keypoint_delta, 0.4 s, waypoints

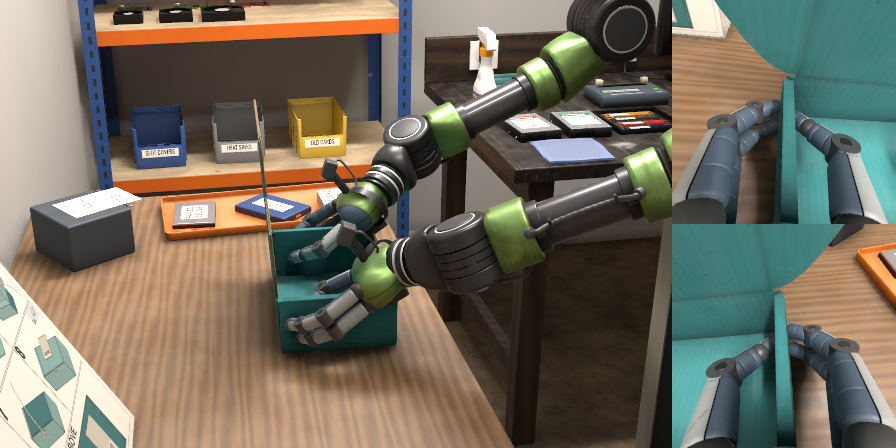R -67 560 1249, -81 57 -9, -11 -1 99, 4, tips 0 -11 143, 12 10 145, -12 10 145. L -51 557 1029, -84 54 -6, -8 -2 100, 6, tips 0 12 144, 12 -11 146, -12 -11 145. Base. Camera 596, -1 38 92, 100 2 0

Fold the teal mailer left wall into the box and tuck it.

R500509500499498504500498495t500518491i500484493m500486494 L509522505494489484494488496t500495497i500504499m500504499 B499500500
